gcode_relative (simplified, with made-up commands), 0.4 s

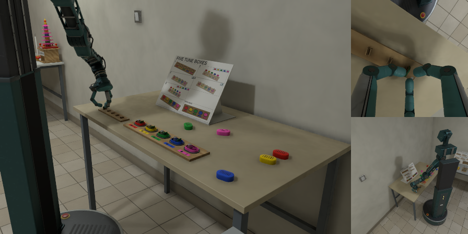R 119 381 20, 0 0 -100, -65 76 0, 18, tips 0 -17 137, 15 9 137, -15 9 136. Base. Camera 552 -1157 495, -4 95 -32, 100 4 0

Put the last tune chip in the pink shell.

G91 G1 X-0.1 Y-0.3 Z-3.9 A0.0 B0.0 C0.0 S17.2
M100 (thumb) 0.0 2.0 -0.5
M100 (index) -2.1 -1.7 0.0
M100 (middle) 1.1 -0.5 0.0
